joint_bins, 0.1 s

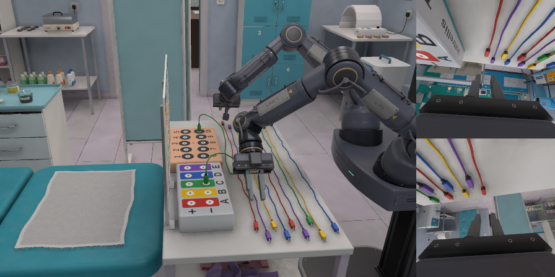R joints 10 51 8 78 -83 80 -50, 562 -424 91, -1 -79 -62, 100 -4 3, 22. L joints -14 57 -5 78 -66 83 -43, 556 273 91, -1 78 -62, -100 -3 -3, 22. Torso joints 498. Base. Camera 765 1123 672, -8 -90 -43, -100 8 1

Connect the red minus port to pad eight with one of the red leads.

128 132 126 129 125 126 130 50 128 133 126 127 126 128 129 51 128 128 128 128
